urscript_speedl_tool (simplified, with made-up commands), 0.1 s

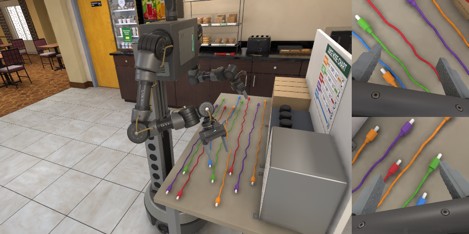R 156 596 742, 26 87 -42, -87 3 -49, 84. L 446 596 1390, 48 87 8, 21 -3 -98, 85. Base. Camera 715, -3 47 88, 100 7 0

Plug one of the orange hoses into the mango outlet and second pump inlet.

right: speedl(in_tool([0.042, -0.080, 0.084, -0.20, -0.01, 0.59]), a=5)
right: rq_move(83)
left: speedl(in_tool([0.130, -0.031, 0.129, 0.18, 0.06, -0.58]), a=5)
left: rq_move(84)
set_base([0.000, 0.000, 0.00])
